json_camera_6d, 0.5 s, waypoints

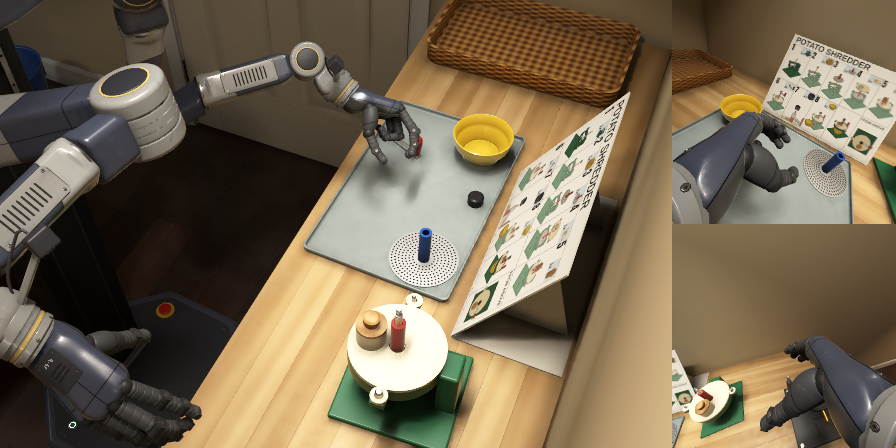R -187 164 879, 58 18 79, 55 64 -54, 96, tips 15 -12 123, 21 106 124, 4 106 125, -13 107 122, -28 104 102. L 111 -129 1491, 26 97 -2, -95 25 -18, 37, tips 15 -21 124, 24 -74 125, 7 -73 125, -10 -40 65, -22 -39 59. Base. Camera 1997, -3 -64 -77
{"right": {"position": [-0.187, 0.164, 0.879], "rotation": [0.604, -0.748, -0.275, 0.546, 0.640, -0.541], "gripper": 0.096, "thumb": [0.015, -0.012, 0.123], "index": [0.021, 0.106, 0.124], "middle": [0.004, 0.106, 0.125], "ring": [-0.013, 0.107, 0.122], "little": [-0.028, 0.104, 0.102]}, "left": {"position": [0.111, -0.129, 1.491], "rotation": [0.168, -0.064, -0.984, -0.950, 0.254, -0.179], "gripper": 0.037, "thumb": [0.015, -0.021, 0.124], "index": [0.024, -0.074, 0.125], "middle": [0.007, -0.073, 0.125], "ring": [-0.010, -0.040, 0.065], "little": [-0.022, -0.039, 0.059]}, "base": [0.000, 0.000, 0.000]}

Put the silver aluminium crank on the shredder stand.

{"right": {"position": [-0.187, 0.163, 0.880], "rotation": [0.604, -0.748, -0.275, 0.546, 0.639, -0.542], "gripper": 0.096, "thumb": [0.015, -0.012, 0.123], "index": [0.021, 0.106, 0.124], "middle": [0.004, 0.106, 0.125], "ring": [-0.013, 0.107, 0.122], "little": [-0.028, 0.104, 0.102]}, "left": {"position": [0.149, -0.225, 1.628], "rotation": [0.139, -0.045, -0.989, -0.965, 0.218, -0.146], "gripper": 0.038, "thumb": [0.015, -0.020, 0.124], "index": [0.024, -0.074, 0.125], "middle": [0.007, -0.073, 0.125], "ring": [-0.010, -0.040, 0.065], "little": [-0.021, -0.039, 0.060]}, "base": [0.000, 0.000, 0.000]}
